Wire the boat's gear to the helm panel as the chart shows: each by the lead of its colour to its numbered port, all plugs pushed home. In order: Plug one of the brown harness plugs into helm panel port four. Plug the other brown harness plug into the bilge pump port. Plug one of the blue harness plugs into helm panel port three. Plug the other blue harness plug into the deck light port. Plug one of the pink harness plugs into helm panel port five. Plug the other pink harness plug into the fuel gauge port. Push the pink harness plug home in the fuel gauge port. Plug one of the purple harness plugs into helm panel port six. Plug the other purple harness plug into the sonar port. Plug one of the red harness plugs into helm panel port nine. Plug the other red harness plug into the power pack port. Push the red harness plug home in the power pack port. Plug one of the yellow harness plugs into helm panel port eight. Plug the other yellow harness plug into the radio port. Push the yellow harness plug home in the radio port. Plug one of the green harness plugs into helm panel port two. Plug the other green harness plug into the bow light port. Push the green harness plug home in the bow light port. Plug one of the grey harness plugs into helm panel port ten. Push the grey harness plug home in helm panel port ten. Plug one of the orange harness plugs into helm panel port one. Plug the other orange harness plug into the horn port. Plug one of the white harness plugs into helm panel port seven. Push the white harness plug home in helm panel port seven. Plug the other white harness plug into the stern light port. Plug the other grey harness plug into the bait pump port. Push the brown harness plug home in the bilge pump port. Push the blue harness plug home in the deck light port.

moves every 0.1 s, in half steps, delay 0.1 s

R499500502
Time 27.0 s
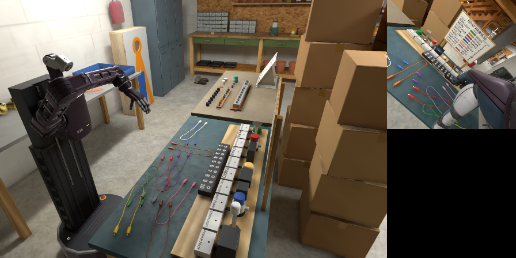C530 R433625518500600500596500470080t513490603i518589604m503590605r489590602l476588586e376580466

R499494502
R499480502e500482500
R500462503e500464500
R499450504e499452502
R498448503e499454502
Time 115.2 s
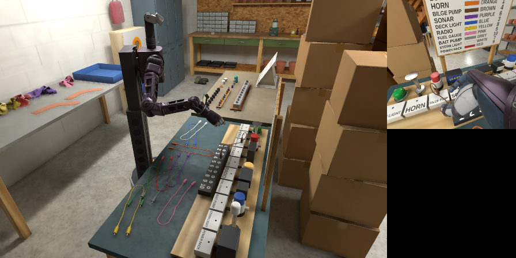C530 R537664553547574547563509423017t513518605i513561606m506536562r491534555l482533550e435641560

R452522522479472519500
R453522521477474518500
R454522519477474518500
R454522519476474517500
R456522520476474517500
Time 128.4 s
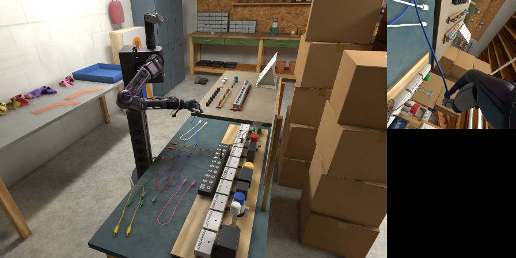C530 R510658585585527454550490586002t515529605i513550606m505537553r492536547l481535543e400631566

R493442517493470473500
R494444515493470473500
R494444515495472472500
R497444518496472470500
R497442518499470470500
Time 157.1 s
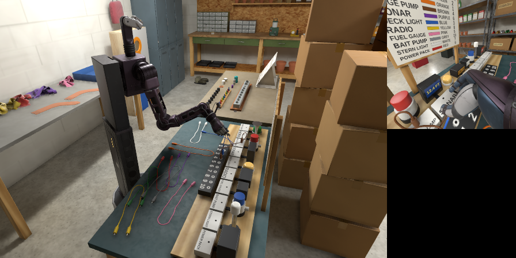C530 R550676543572569501502499400018t513518604i513561606m506537562r492533556l482532550e455673574

hold
hold
hold
hold
R496502509500488500500
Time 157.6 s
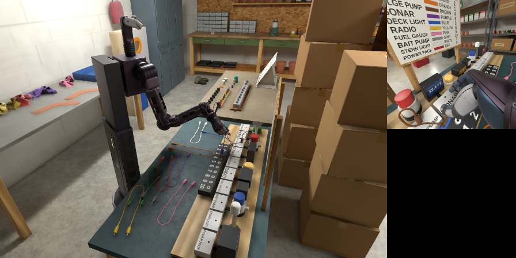C530 R550676544572569501502499400018t513518604i513561606m506537562r492533556l482532550e455673574

R492504521500476500500
R489506526500468500500
R489506526499464502500
R490506525500462503500e466494437
R490506525500460503500e469490429
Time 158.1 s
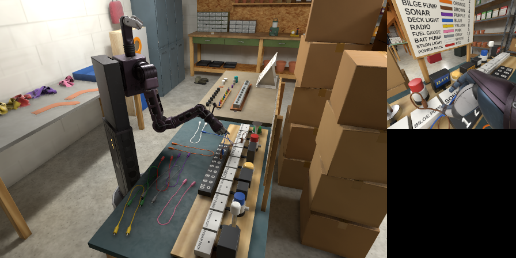C530 R548678550569570519529498404018t513518604i513561606m506537562r492533556l482532550e447673565

R491506523500460503500e473486431
R491506523500460500500e477484439
R494506523500460500500e481480437
R494506523499460502500
R495506521499460502500
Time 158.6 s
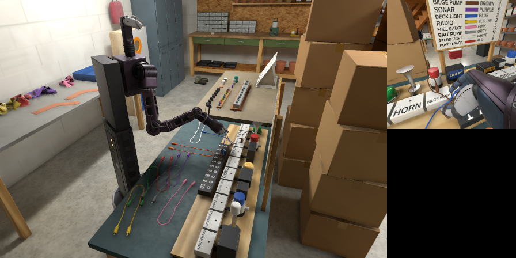C530 R546680556557571541560499420018t513518604i513561606m506537562r492533556l482532550e442669549

R493506520499460502500
R493506520499460502500
R493504520500462503500
R495504521499462502500
R497504522500460500500
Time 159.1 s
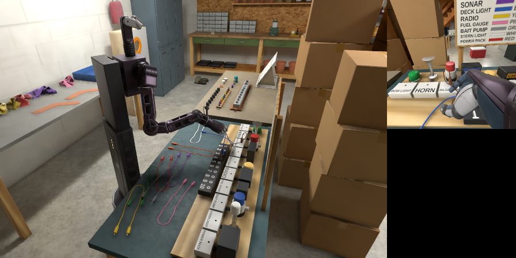C530 R544681562538573557584499445018t513518604i513561606m506537562r492533556l482532550e442660534

R497506522500460500500
R495506521499460502500
R495504521497460500500
R497504522497460500500
R497506522499460502500e551426456
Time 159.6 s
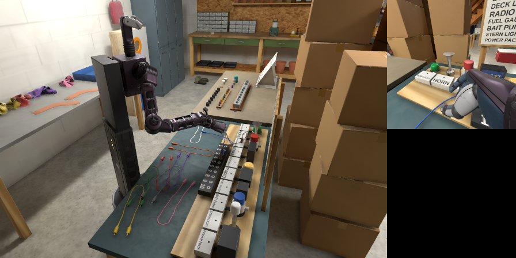C530 R542683567516574566597499478018t513518604i513561606m506537562r492533556l482532550e449646520

R497506522499460502500
R495508521499462502500
R497508522499462502500
R495506524498460499500
R495506524498460499500
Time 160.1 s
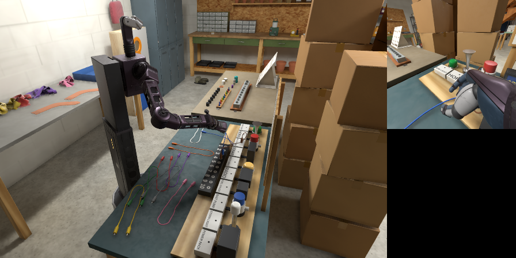C530 R541685572492574566599500512018t513518604i513561606m506537562r492533556l482532550e460638518

R494510525498460499500
R494510525498460499500
R495512524497460500500
R495512524497460500500
R495514524498462499500
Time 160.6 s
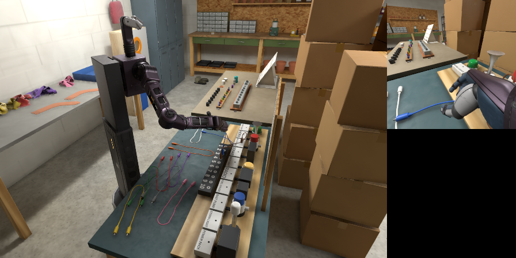C530 R539688578470575558589500546018t513518604i513561606m506537562r492533556l482532550e469642525

R494514525498462499500
R493518527498460499500e549500538
R494518525497462500500
R497520522498466499500
R494520523498468499500e540502543
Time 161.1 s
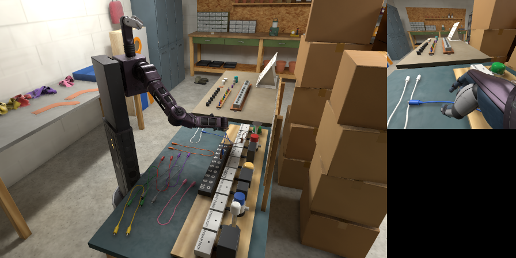C530 R537694584452576544567500574018t513518604i513561606m506537562r492533556l482532550e480643535

R493526524498478499500e530500534
R492528521498488499500
R494520515
hold
hold
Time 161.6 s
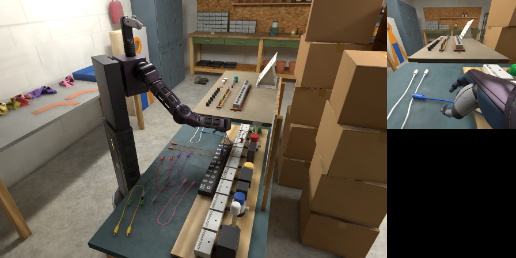C530 R536698587449577539561500579018t513518604i513561606m506537562r492533556l482532550e484644541

hold
R482478514500494500500
R466462530500488500500
R452472540499484502500
R449496544500484500500
R455520539500488500500
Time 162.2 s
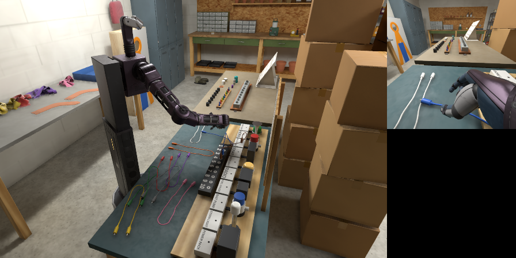C530 R529694593446577534554500584018t513518604i513561606m506537562r492533556l482532550e481644537

R469530527
R482522514
R494508505
hold
hold
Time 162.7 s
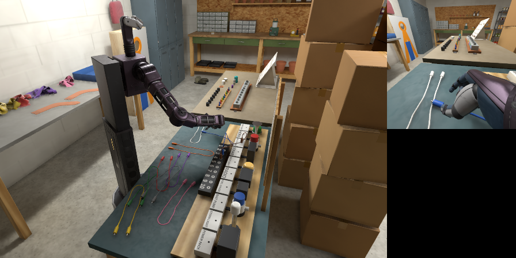C530 R524698597445577532551500586018t513518604i513561606m506537562r492533556l482532550e480646538

R487516508i500498499
R478534514500502500500t501505500i501493499r500501499l500501499
R474542516500504500500t500500501i500499500l500501500
R478538514t500505499i500495499r500500499l500500499
R484532508t500504500i500497500r500500501l500500501
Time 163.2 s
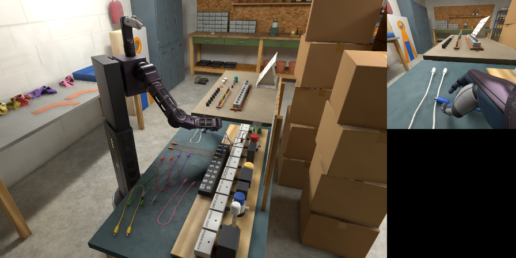C530 R520706600445577533552500585014t513520605i513557605m506537562r492534555l482533550e477650539

R491524506t500505500
R495512504i500498501
R498504503500500500500t500504500i500497500
Rt499504500i500496500
Rt499505500i500495500
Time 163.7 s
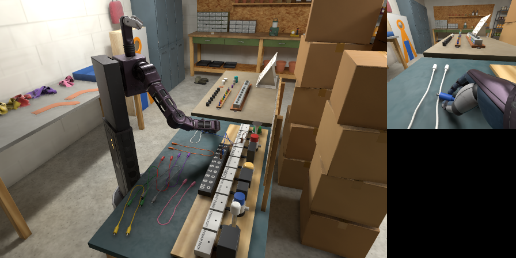C530 R519708601445577534552500585006t514526605i513553605m506537562r492534556l482533551e476652541

R497502500t498505500
Rt498505500i500494500
Rt499505498i501495498r500500499l500500499
Rt500510496i502489496m500500498r500500498l500500498
Rt501516494i503483493m500500497r500500497
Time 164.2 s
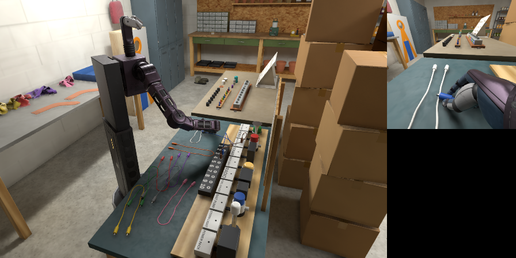C530 R519708601445577534552500585002t514528605i514551606m506537562r492534555l482533550e476652541

Rt500517494l501500498
Rm500500497r500500498l501500498
Rr500500498
Rm500500497r500500498l500500498
hold
Ri502483494m500500497r500500498l500500498
R497498500
R498482499i502483493m500500498r500500498l500501498
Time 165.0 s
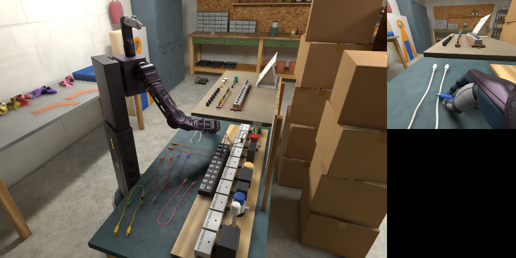C530 R519708601445577534552500585002t514529605i513550606m506537555r492534550l482533545e476651541

R502462494498500499500
R507434480494500491500t500513496i502488496m500501498r499501498e505454452
R510418465490498480500t501511497i502489497l500501499e505434435
R516416447485496472500t501513496i502488496
R521426436482494470500t501515495i502485494r500501499l500501499
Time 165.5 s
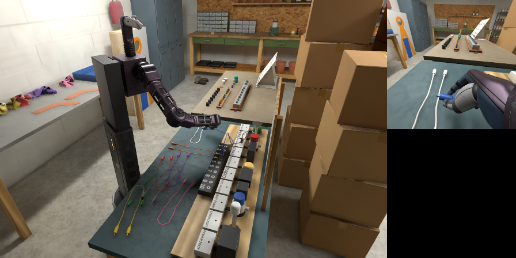C530 R521695595452583529552500586002t513529605i513550606m506538553r491535548l482535544e476639528

R525442427482494467500t502516494i503484493
R526458425480494466500t501518493i503483493r500501499
R526472425480494466500t502518493
R526480425481494464500
R525486424481494464500
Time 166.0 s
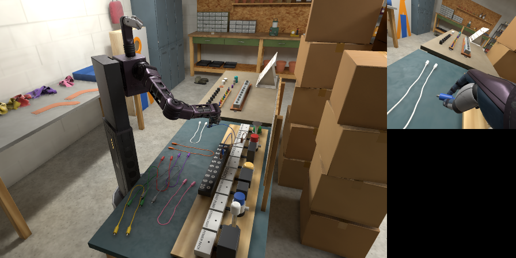C530 R528684576478597512547500588002t513529605i513550606m506538552r492536547l482535543e472624517

R525488424481494464500
R523488426481496464500
R524490429481496464500
R522490427481496464500
R524490429481494464500
